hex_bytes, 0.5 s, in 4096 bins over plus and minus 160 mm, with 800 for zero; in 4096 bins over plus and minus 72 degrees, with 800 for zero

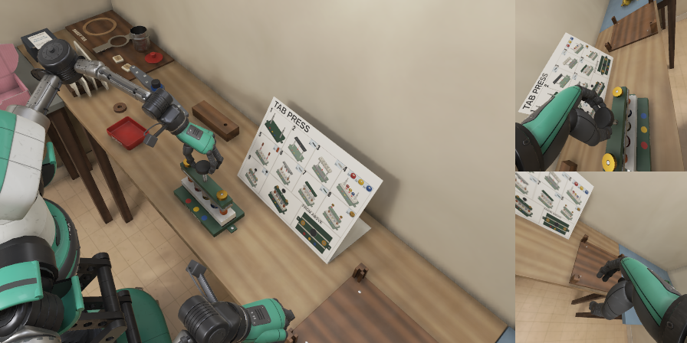R 12 806 278, 1 100 0, 91 0 41, 50, tips 15 14 124, 24 79 126, 7 79 126, -10 40 66, -21 39 59. L -150 875 755, 0 100 1, -97 0 25, 37, tips 15 -21 124, 24 -73 125, 6 -73 125, -10 -41 58, -21 -40 53. Base. Camera 1064, 0 77 64, 100 0 0

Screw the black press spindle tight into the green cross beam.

8008008008008008007AD8008008008008008008008008008008008008008008007FB7F98037F97FAE1DC4C8008008008008008008008008007F57EE7E87FB7F47F1800800800
